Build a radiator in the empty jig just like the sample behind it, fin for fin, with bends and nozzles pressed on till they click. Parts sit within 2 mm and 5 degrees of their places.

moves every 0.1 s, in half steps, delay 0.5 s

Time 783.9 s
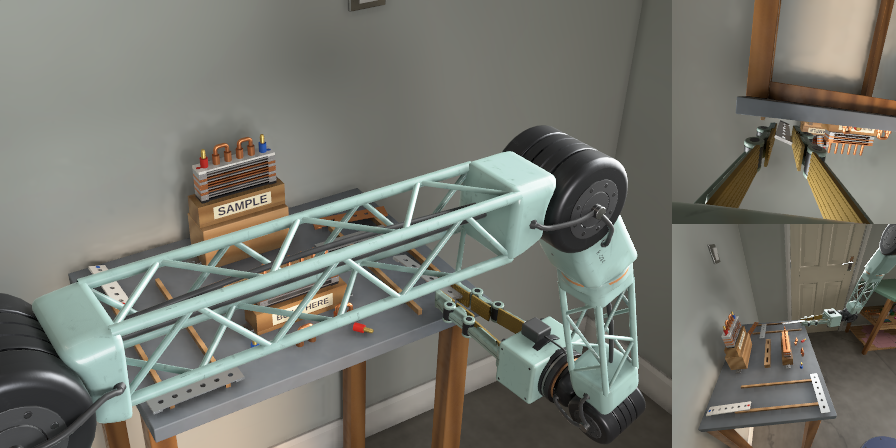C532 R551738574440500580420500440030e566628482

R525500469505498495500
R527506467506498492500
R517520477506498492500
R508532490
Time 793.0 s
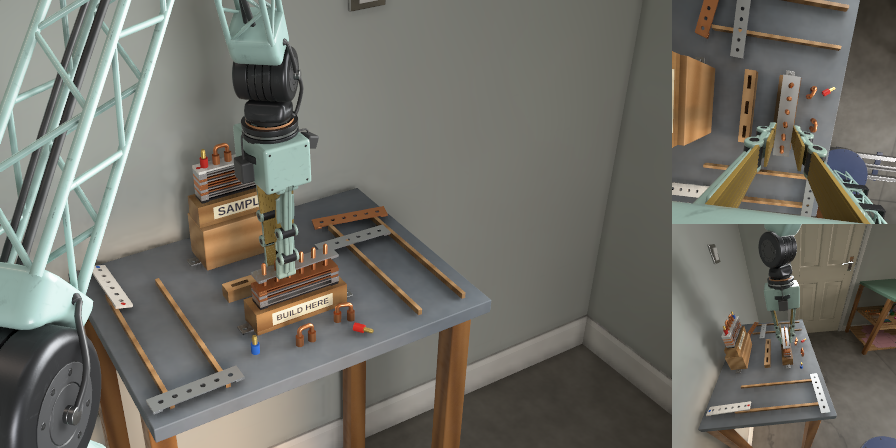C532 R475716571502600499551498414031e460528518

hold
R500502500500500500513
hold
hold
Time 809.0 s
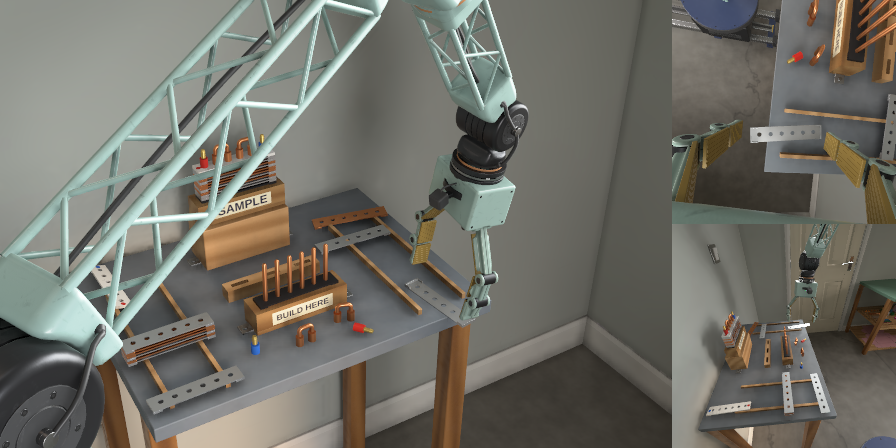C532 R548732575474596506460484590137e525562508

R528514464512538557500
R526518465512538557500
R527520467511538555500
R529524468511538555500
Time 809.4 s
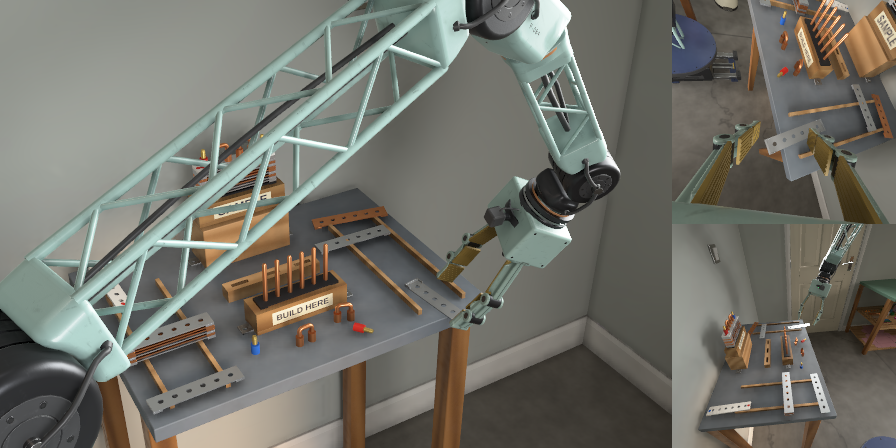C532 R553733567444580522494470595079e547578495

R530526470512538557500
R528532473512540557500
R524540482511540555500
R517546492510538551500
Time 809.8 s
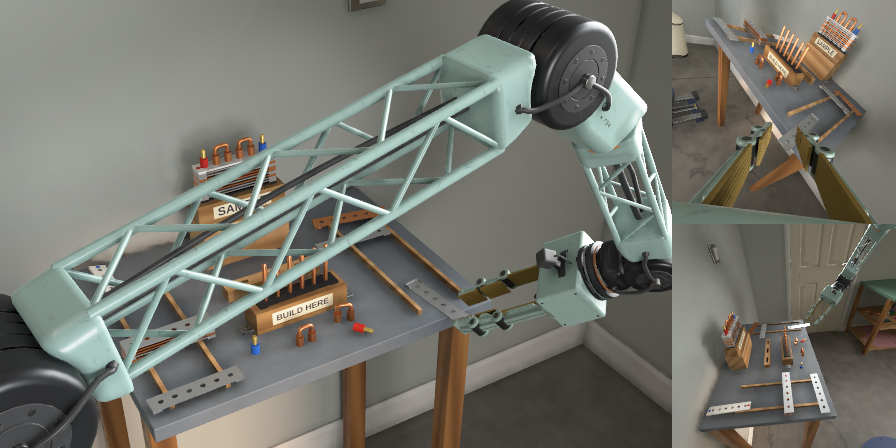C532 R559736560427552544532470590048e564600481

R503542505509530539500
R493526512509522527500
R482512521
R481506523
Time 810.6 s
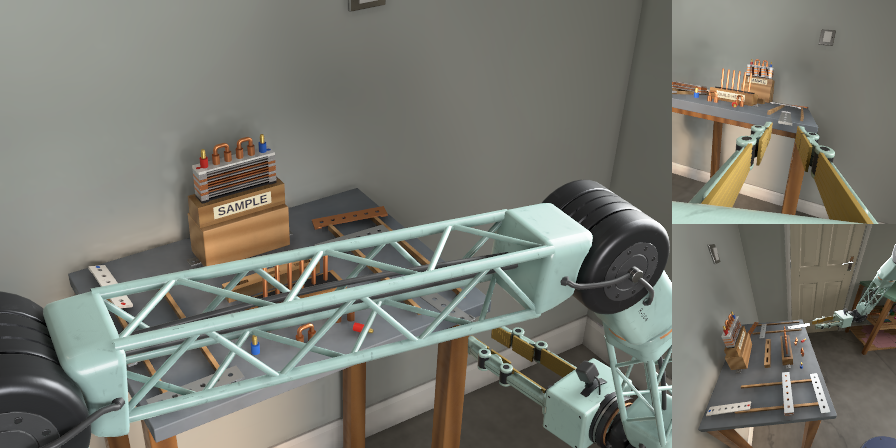C532 R565748556438501579579500562048e574640467

hold
R491500513
R483500525
R476500530
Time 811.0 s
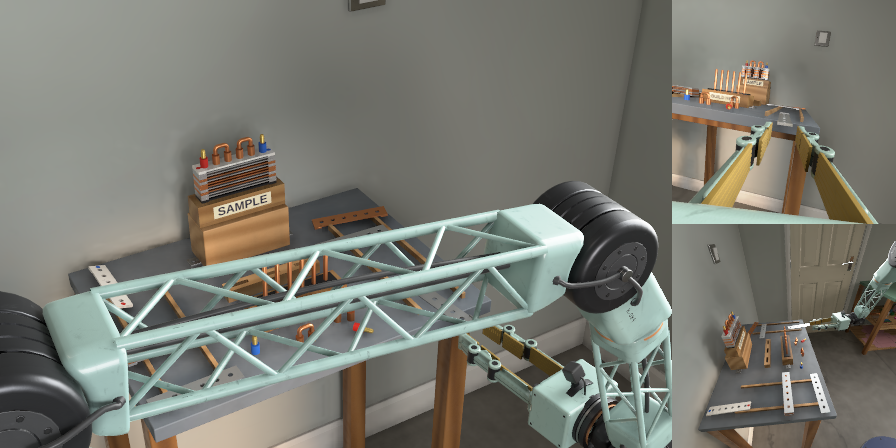C532 R563749559439500579579500561048e573640470

R480500527
R486500520
R491500513499502502474
hold
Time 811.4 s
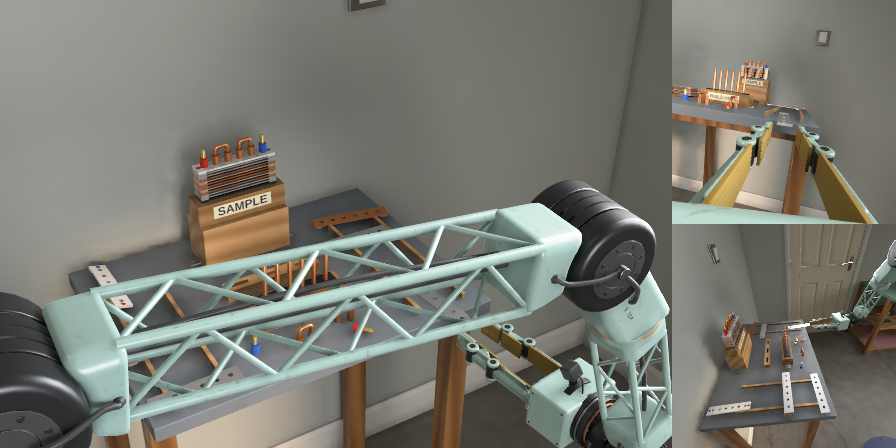C532 R561749562439500579579500561048e572640472

R498500500500500500500
hold
hold
hold
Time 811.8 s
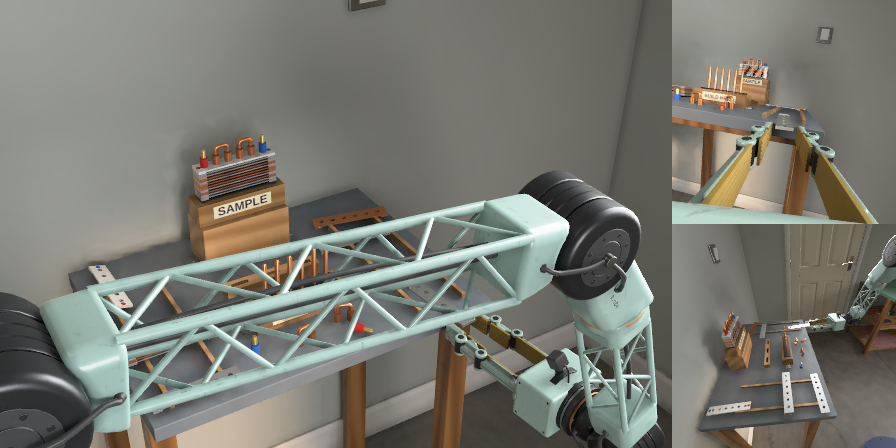C532 R557749566439500579579500561046e569640476

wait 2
R500498500
R500486500
R500474500501500498500
R500474500512500483500
R500482500523498468500
R500486500533498459500
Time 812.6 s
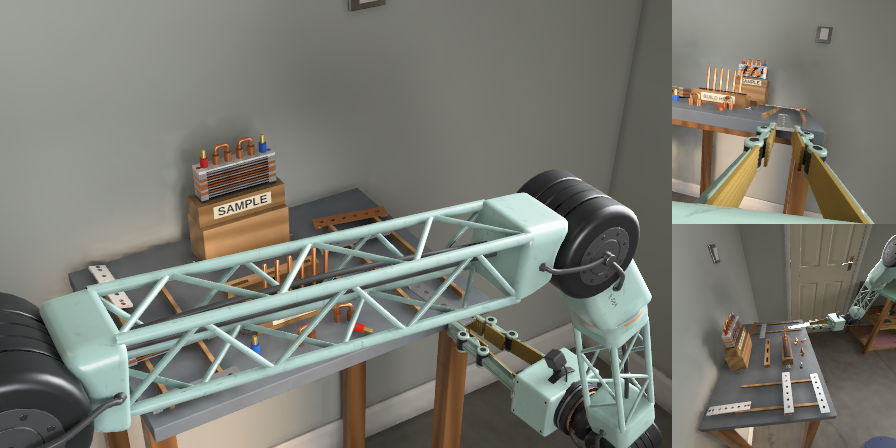C532 R557749566439500579579500561031e569640476

R500484502538498452500
R500484502538500452500
R498486500538500452500
R498486500537500450500
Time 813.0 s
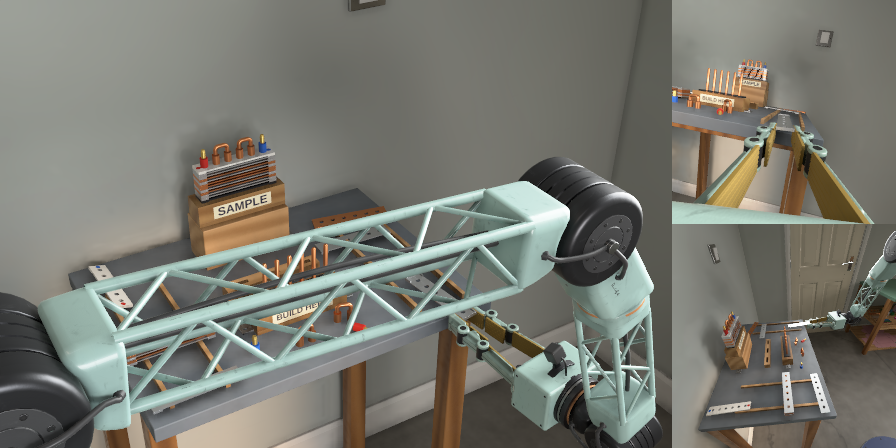C532 R557744566440501580579489560031e570634476

R499486502537498450500
R499486502537498450500
R499488502539498449500
R499486502540500451500
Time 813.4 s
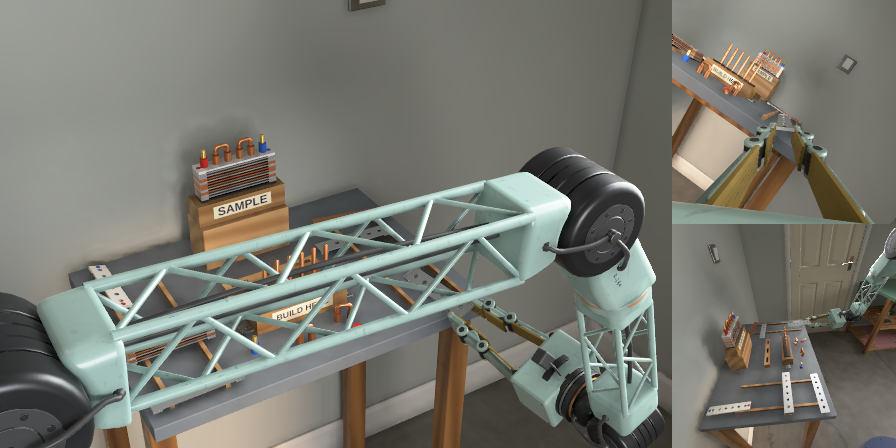C532 R557741566440500580567447551031e570631476

R499486502540500451500
R497488503537500450500
R497490505537500450500
R495490505537500450500
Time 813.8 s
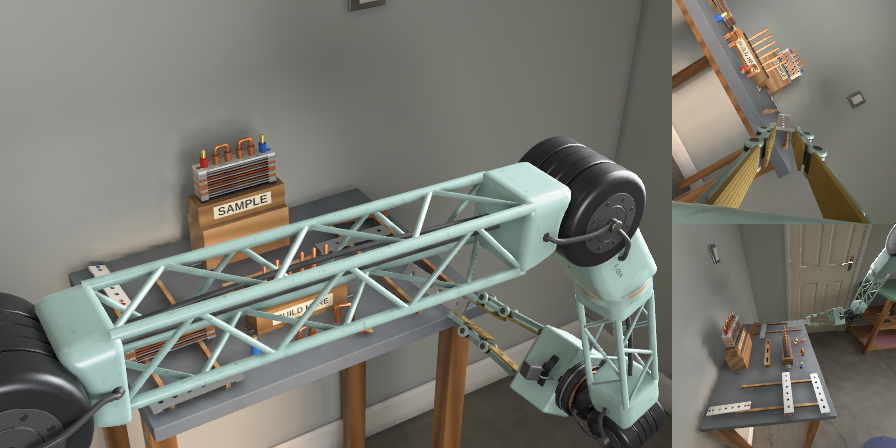C532 R557738567439500579540414531031e569628477

R495490505539500449500
R495490505539500449500
R496490507537500450500
R494492510537498450500
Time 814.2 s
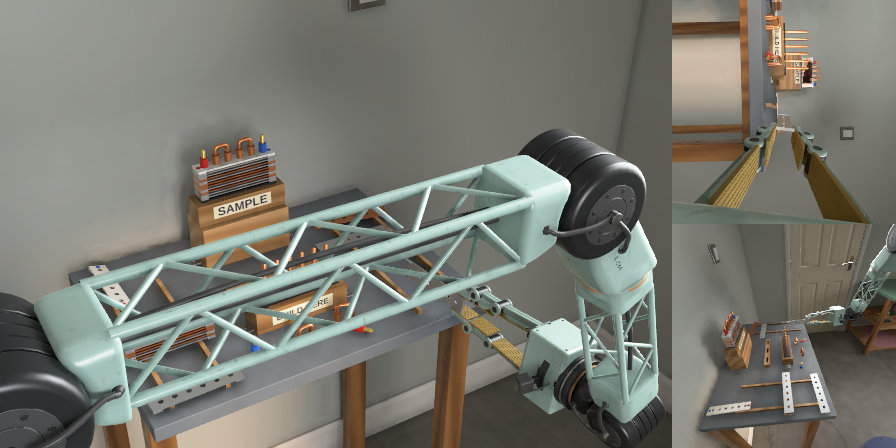C532 R556735568439500580503400503031e569626477

R492496510537498450500
R493500512540500451500
R492504510540502451500
R492508510539502449500
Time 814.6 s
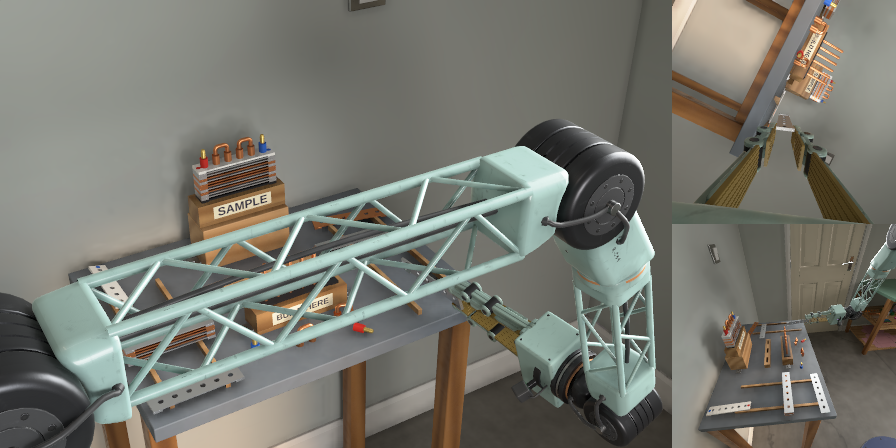C532 R555733569440500580465410474031e568623478

R494510508537500450500
R496512507536500452500
R495514505532500455500
R495516503523502468500
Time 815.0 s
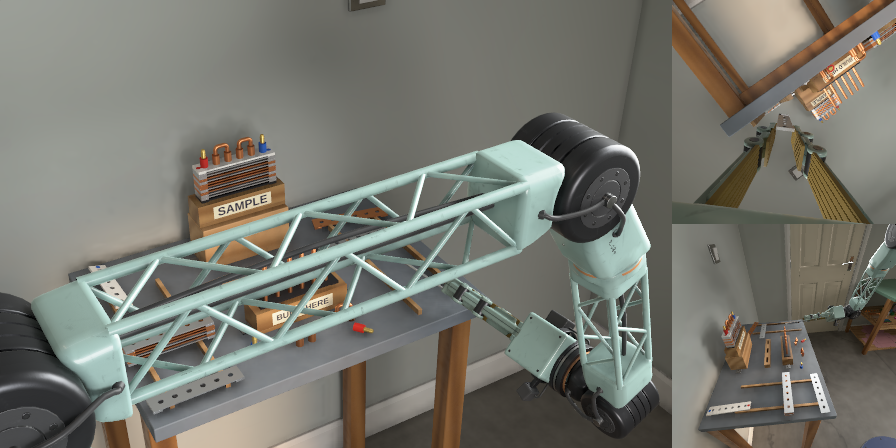C532 R554733571439500579436440451031e567624480

R495516503514502482500
R497512503506502492500
R499508502501500498500
R500504502
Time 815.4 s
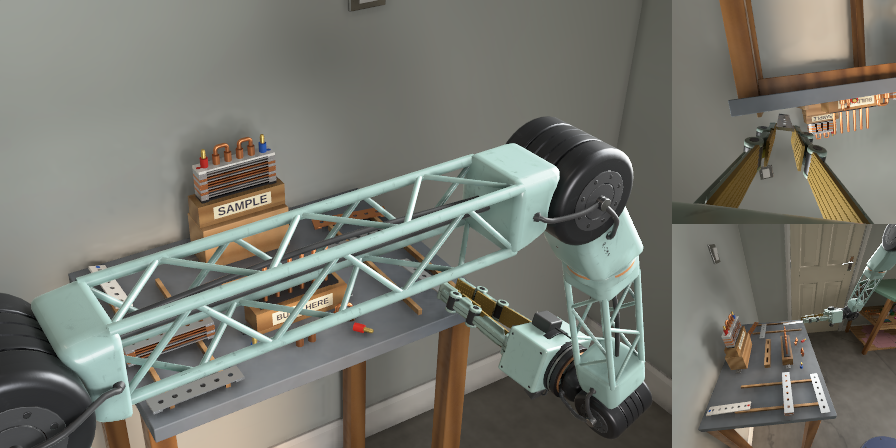C532 R552735573439500579422483440031e566626482

R500502502
hold
hold
R500508500
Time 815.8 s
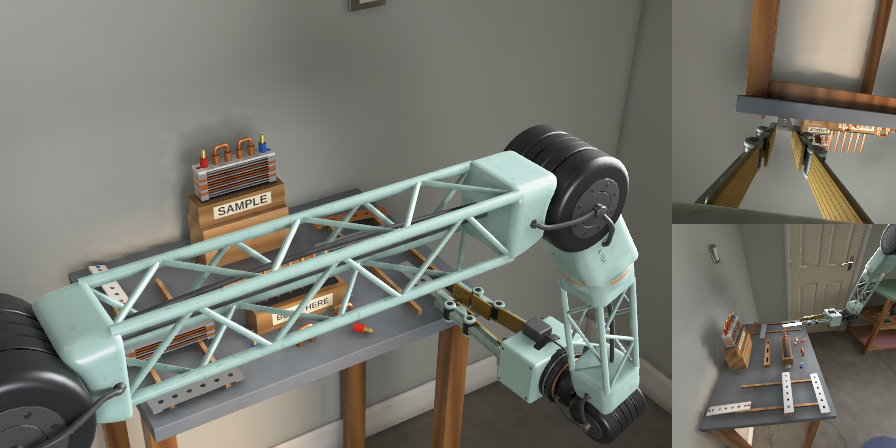C532 R551738574440500580420499440031e566629482

R500518500502500500500
R500518500
R500512498500500500513
R500506498
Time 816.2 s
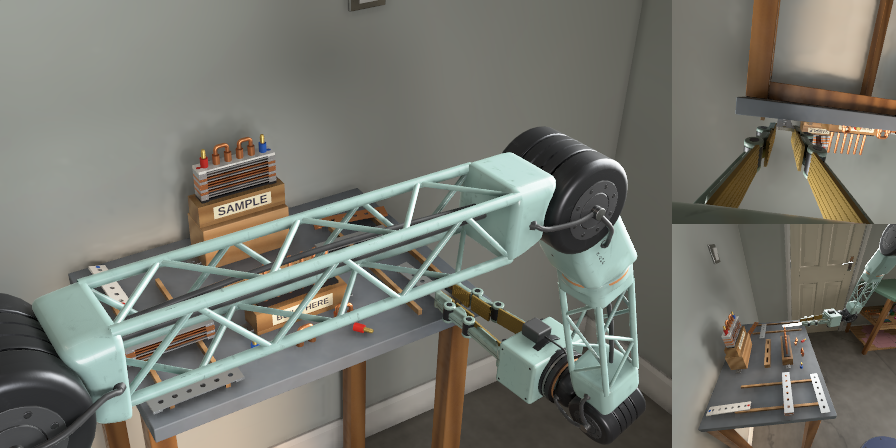C532 R551738574439500580420499440031e566629482

hold
hold
R500498500
R500488500497500497500
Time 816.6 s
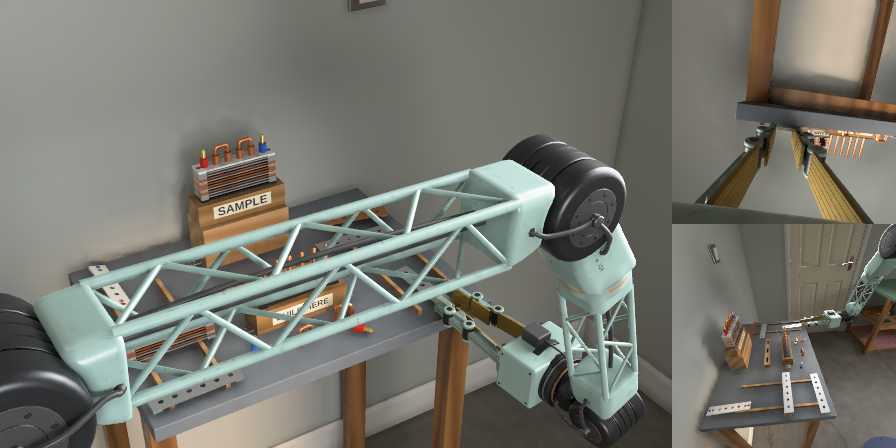C532 R551741574439500579421500439031e566632482

R498476500492500494500
R497472505482500486500
R496474509470500478500
R492474510463498474500
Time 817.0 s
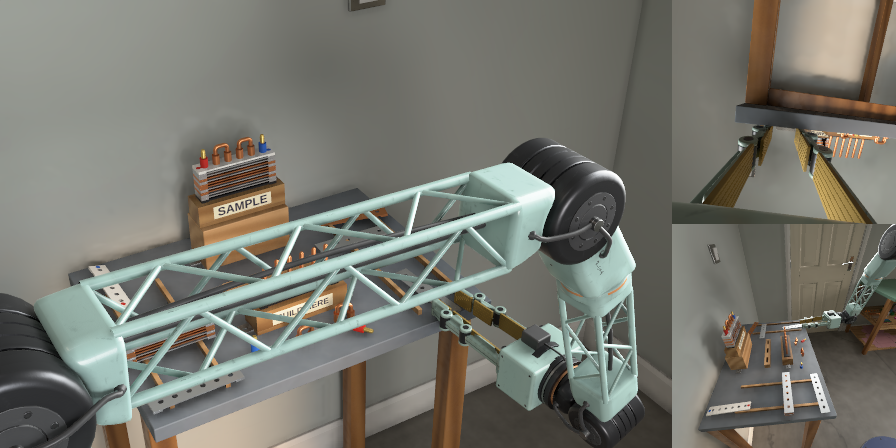C532 R551742574439500579421500439044e566632482

R490478511460498471500
R489482515458498469500
R488482517453496466500
R485484522450496463500
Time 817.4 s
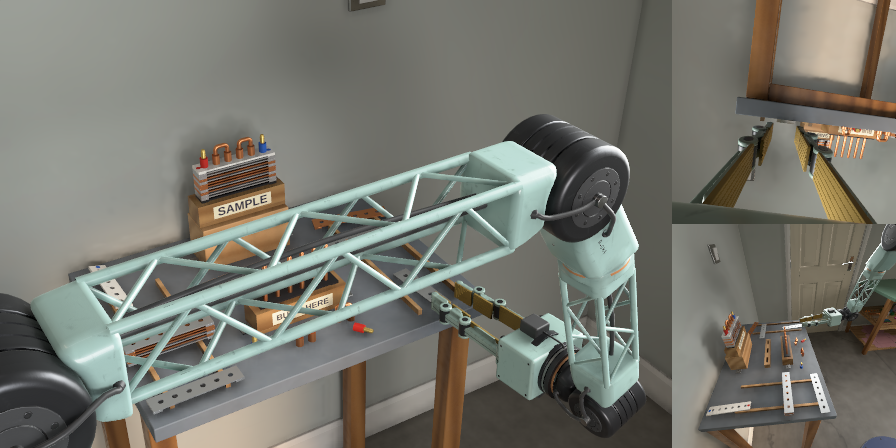C532 R551737574441511580420500440044e565615483

R483486523447498461500
R483488523445500462500
R485490522448500463500
R489492521455498466500
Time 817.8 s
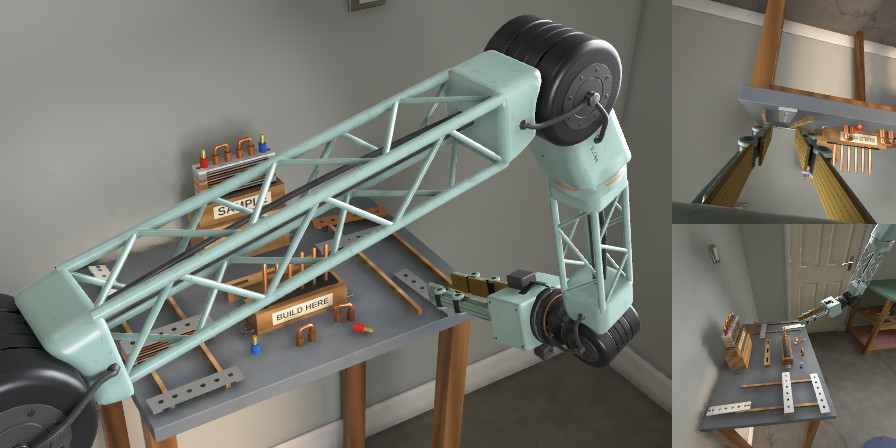C532 R549733577446543573419500441044e555585488

R490496519462498470500
R490498519467500475500
R488500517469500475500
R490504517470500476500
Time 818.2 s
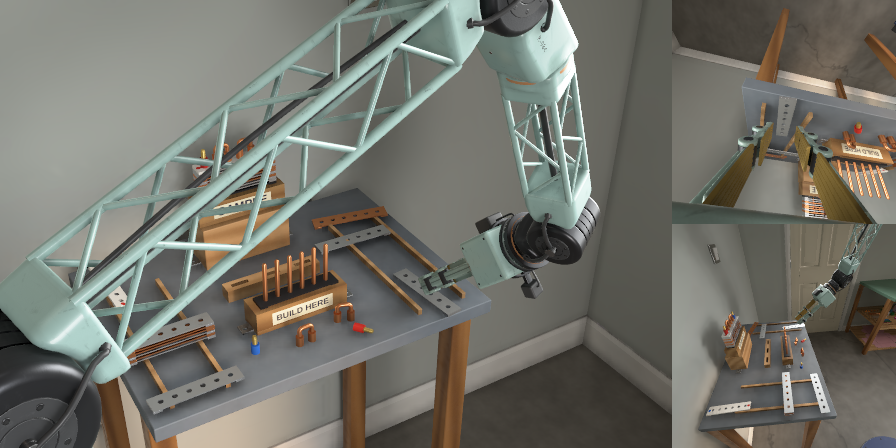C532 R545730581461577551420499441044e534561499

R490506517470500476500
R492510516472500476500
R491510514474500477500
R494516510476502479500
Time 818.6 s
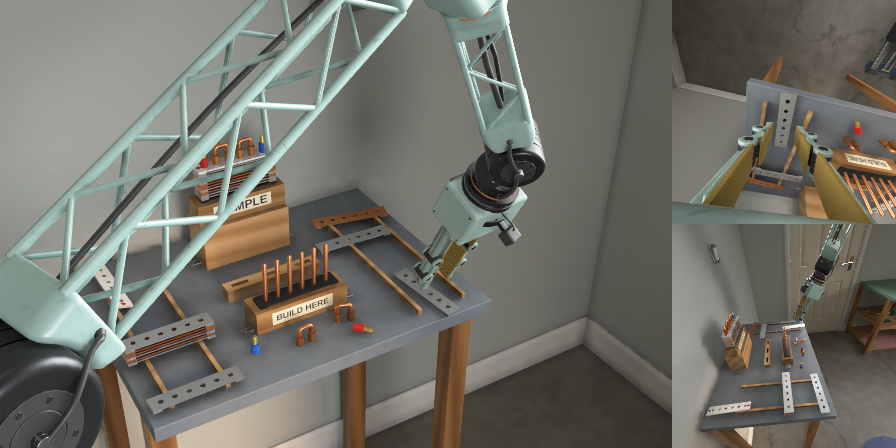C532 R543730585476593530420499440044e519554508

R499520504482502484500
R499518502489500490500
R502510501
hold
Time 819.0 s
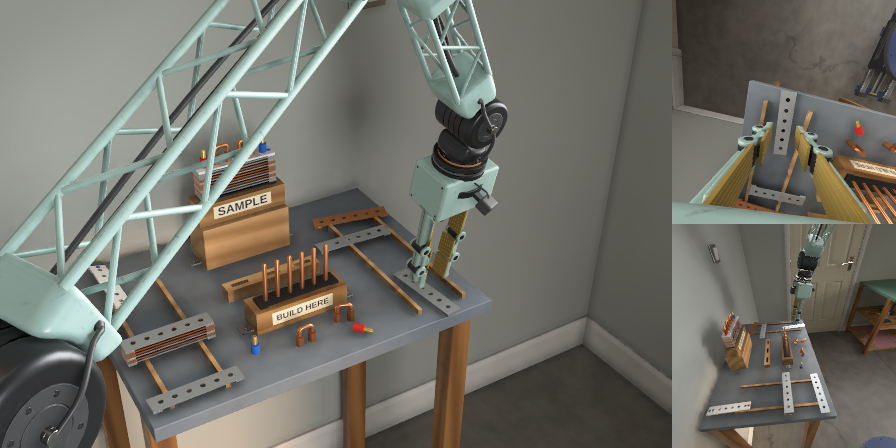C532 R541731588491599511420499440044e507556517

hold
hold
R500510498
R500518498
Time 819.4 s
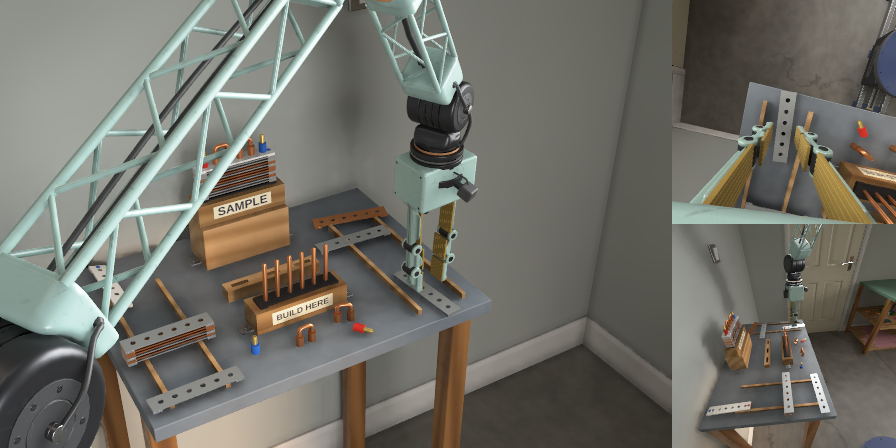C532 R541734589499600500419500441044e503560522

R500522498
R500520500
R500514500
R500508500500498498478
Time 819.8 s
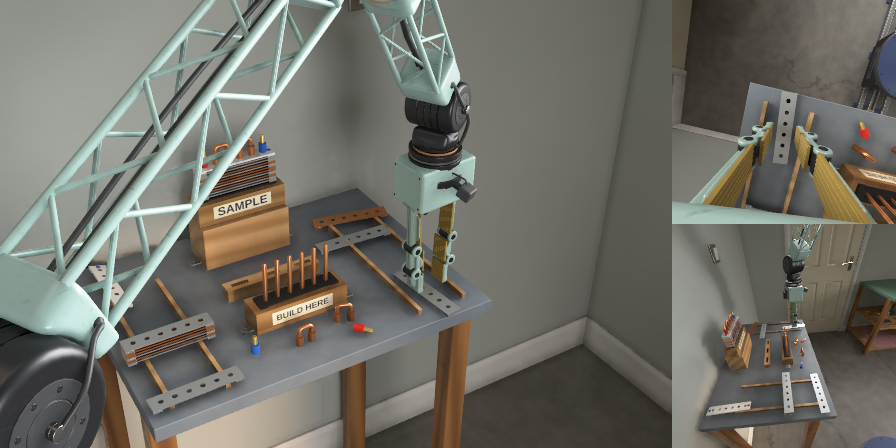C532 R541735589500600500419500441044e503561522

hold
R498500500500500500500
hold
hold
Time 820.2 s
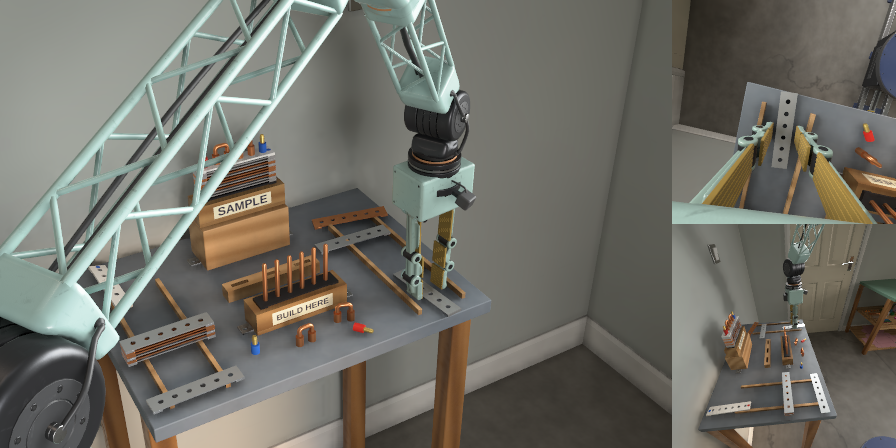C532 R541739589500600500419500441044e504564523

hold
R500498500
R500484500
R498466500500496500500
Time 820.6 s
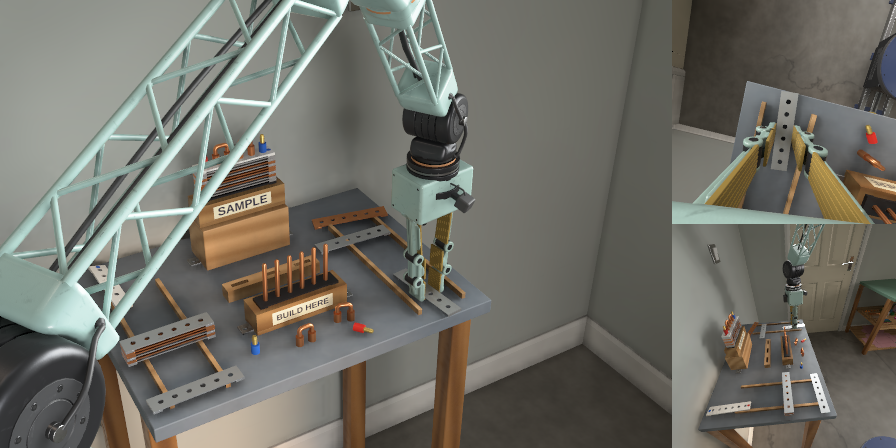C532 R540740589500600500420500440031e504564523

R483442504500480500500
R463426509498464500500
R443420512498454500500
R428428509498450500500
R421436505498446500500
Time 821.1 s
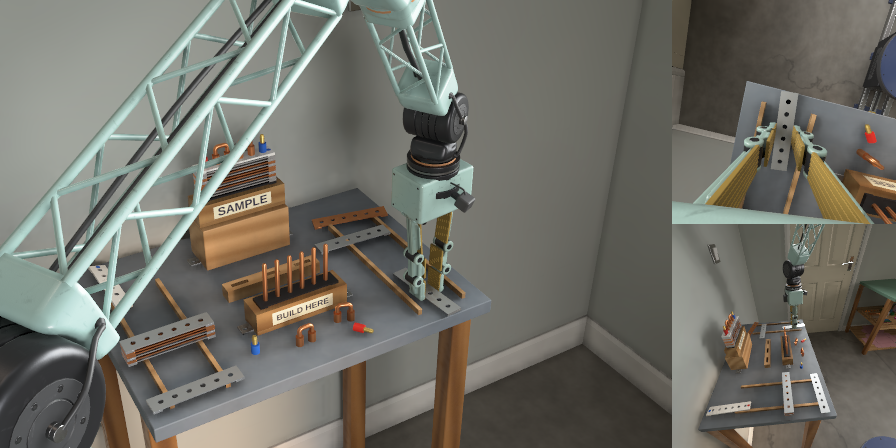C532 R540737589500600500420500440031e503561522

R416438500496444501500
R414442494497442503500
R413448488497440503500
R411452480497440503500
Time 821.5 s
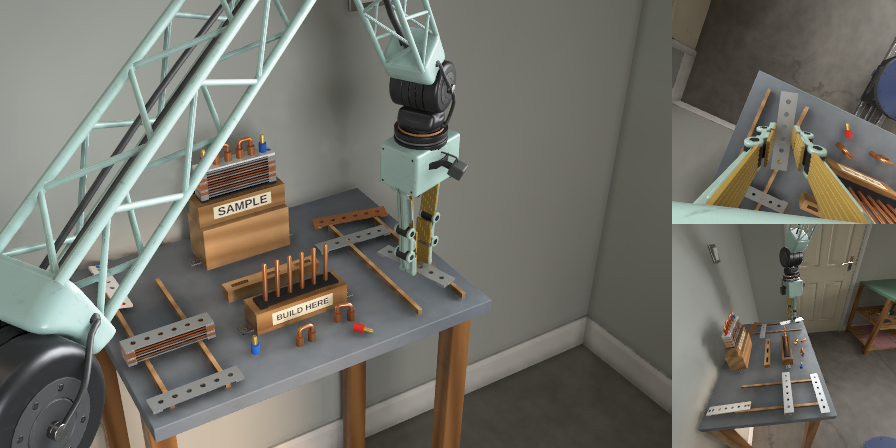C532 R531722590501600501440502420031e493547519

R409456473497442503500
R411462464497444503500
R412472458497446503500
R420492451497450503500
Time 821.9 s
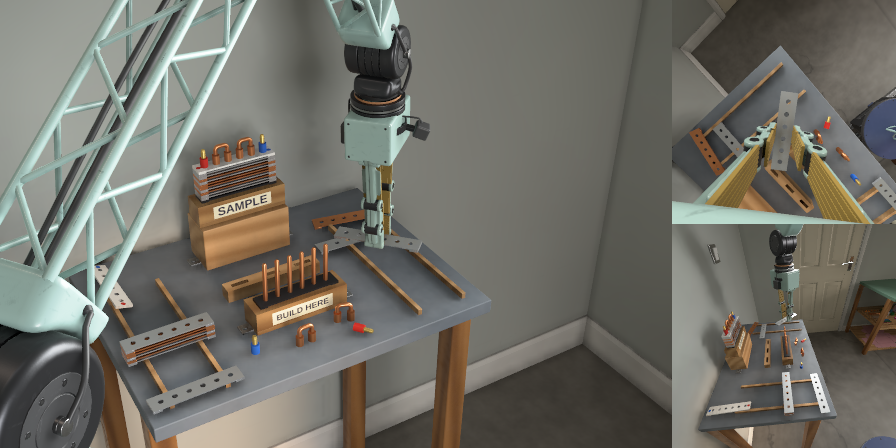C532 R513709590502600501479501402031e480534516

R432512450497458503500
R457528467497470505500
R482534484497482503500
R497528495497492503500
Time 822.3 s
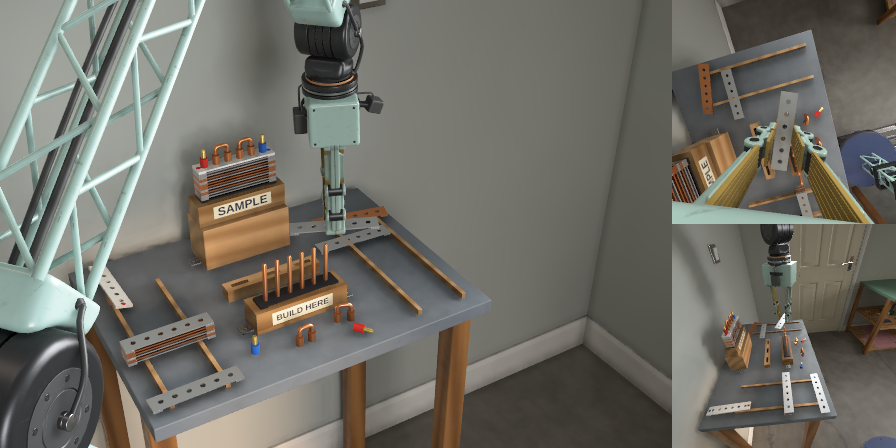C532 R493700583502600501522501403031e468522511

R500514500
R500504500
R500504500502500500500
hold
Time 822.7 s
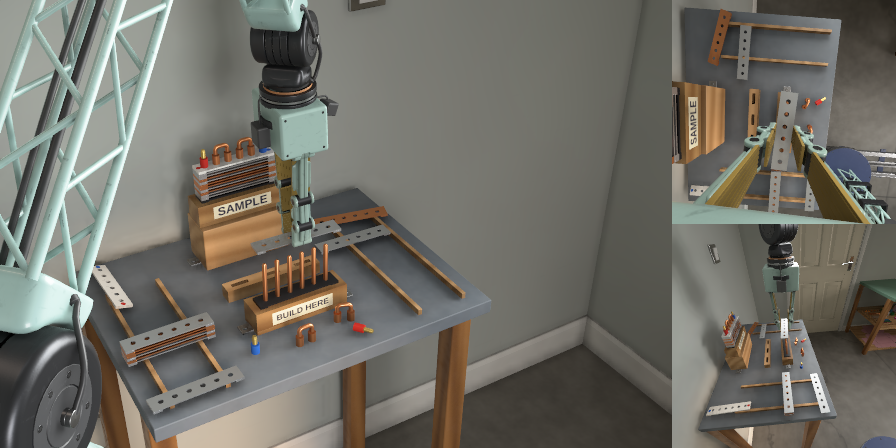C532 R481702575501600501548500413031e463521511

hold
R502512500500500498500
R502526500499498496500
R500538502499498496500
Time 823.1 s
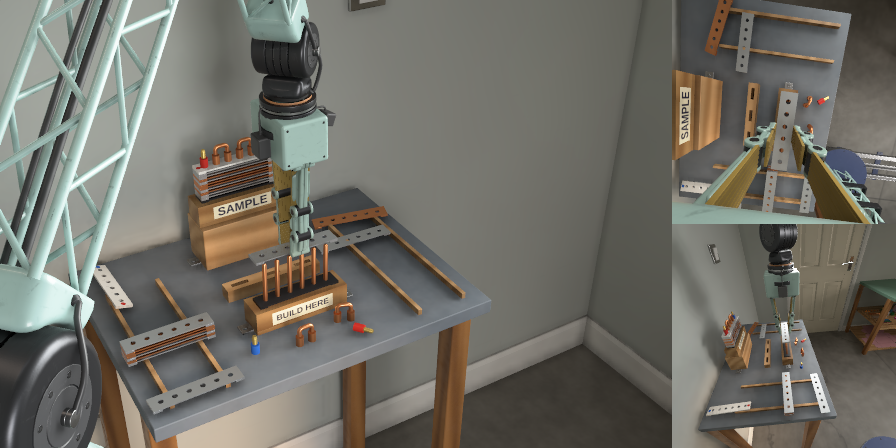C532 R481706575500600500550500414031e463522512

R500544500
R500560500
R498574499
R498564500
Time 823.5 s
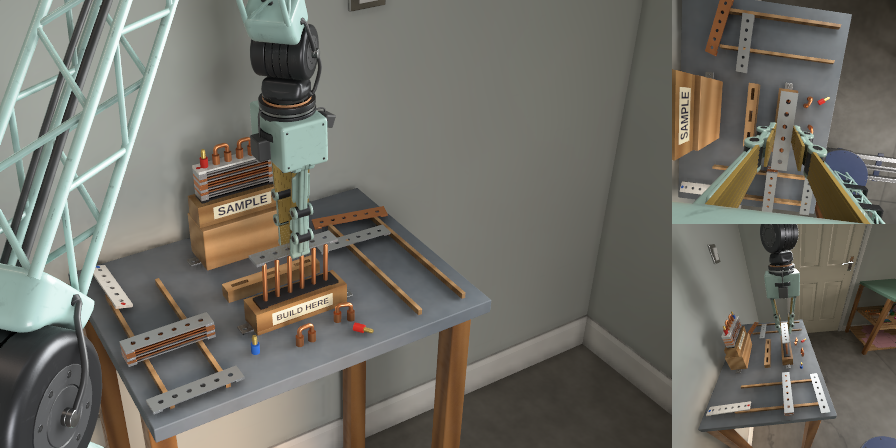C532 R481707575501600500551500414031e463524514

R500542500
R500518498
R500506500
hold
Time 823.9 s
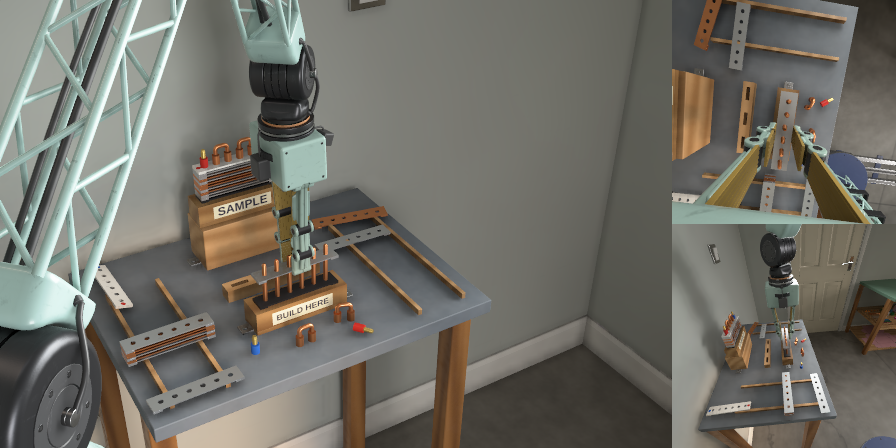C532 R481719575502600499551498414031e465533521

hold
R500500500500500498513
hold
hold
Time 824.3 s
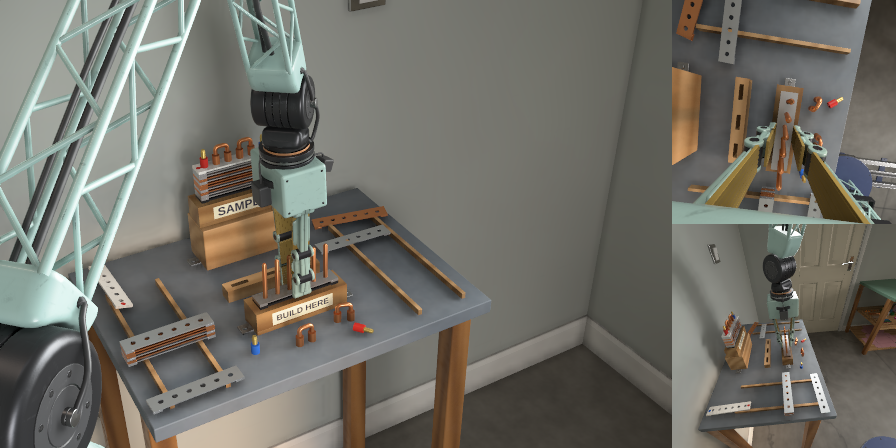C532 R481727575502600500551499414031e465537523

hold
hold
hold
R500492500
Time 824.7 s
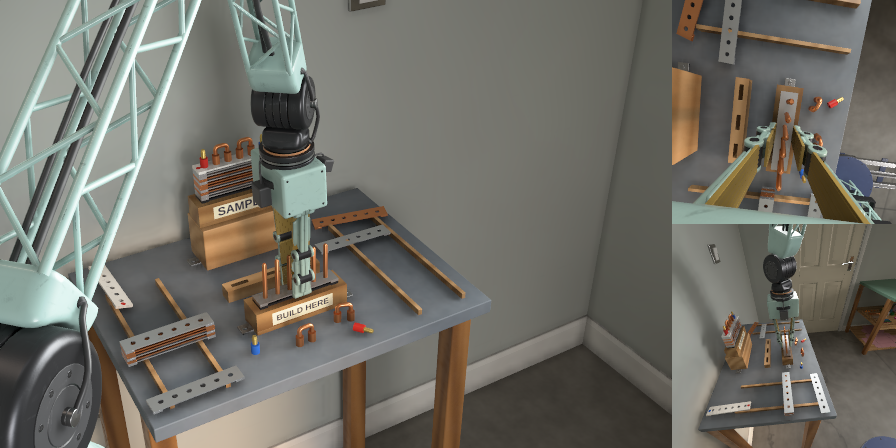C532 R481727575503600500551498414031e465537524

R498476500
R481462490
R453460474500500502500
R427468462
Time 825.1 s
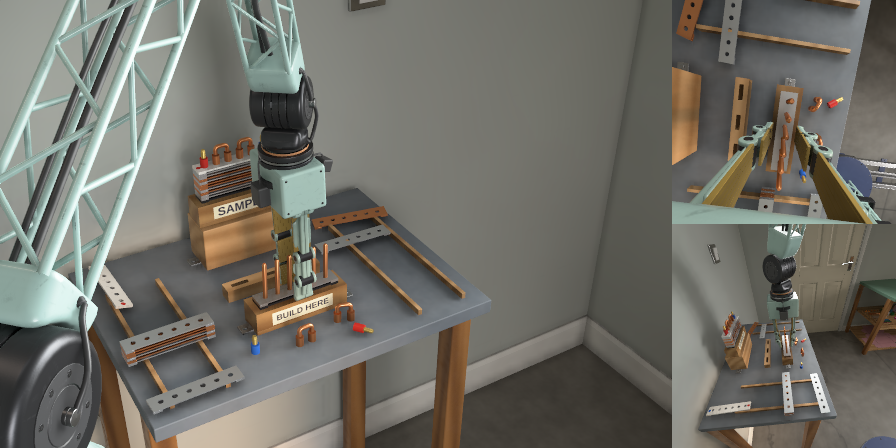C532 R481727575503600500551498414044e465537524

R413480453
R406492451499502502500
R403498449
R403502449
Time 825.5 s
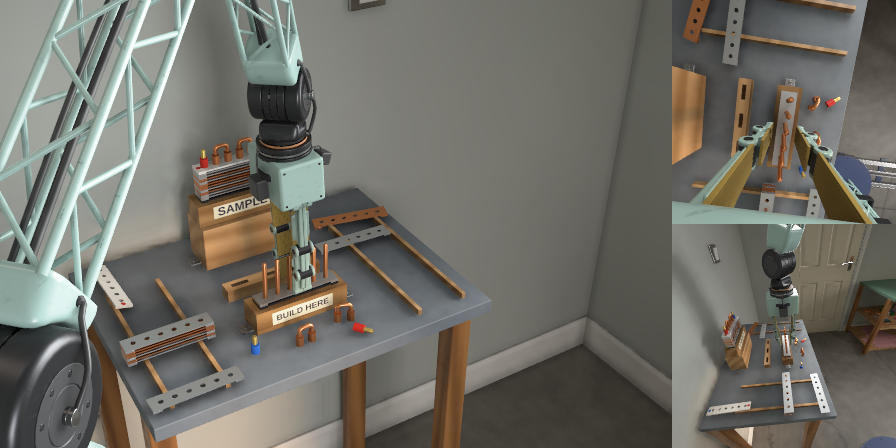C532 R478721573503600500551499414044e461531520

R401506450
R402514454497500505500
R407520457
R426526464
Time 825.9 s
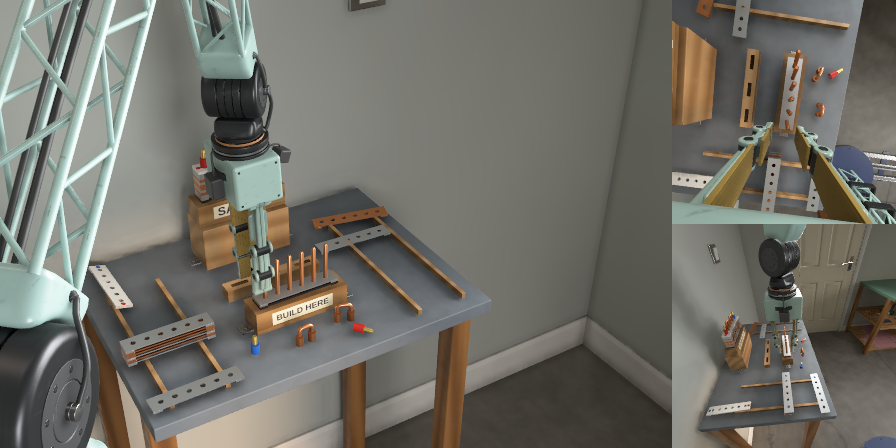C532 R459718563502600501550500414044e448523517

R451532477
R477530489
R493520496
R500508500
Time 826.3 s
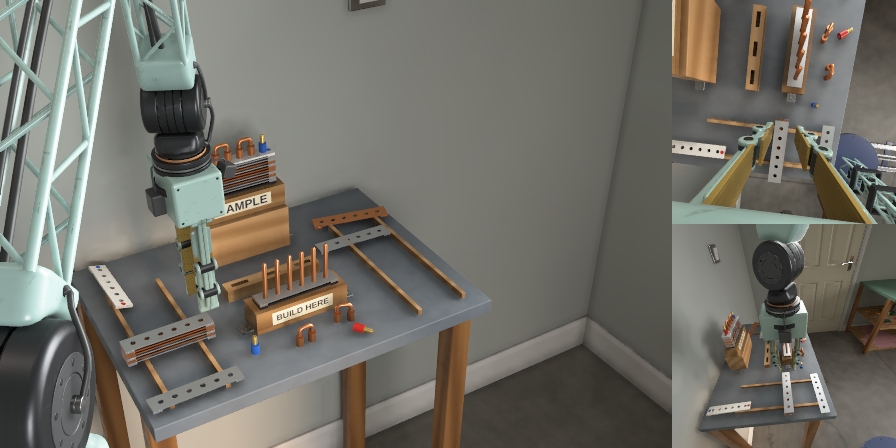C532 R438719553502600501550500414044e433522517

hold
hold
hold
R500512500
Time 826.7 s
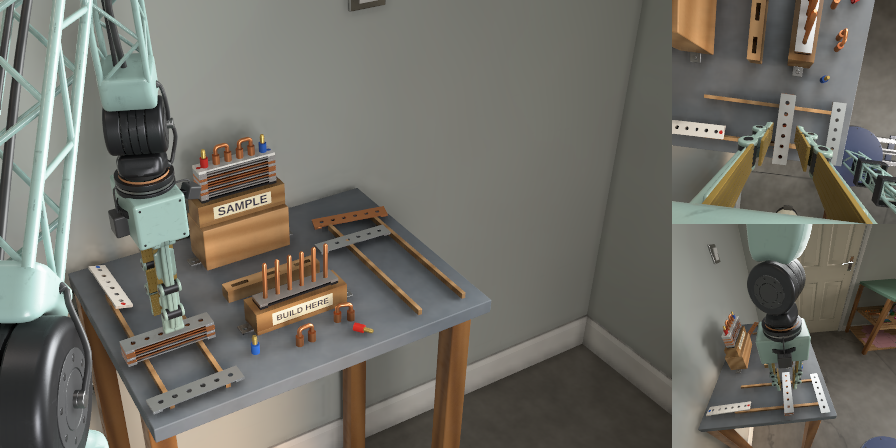C532 R428725548501600500551500414044e428526520

R500526500
R500538500
R500542500
R500536500
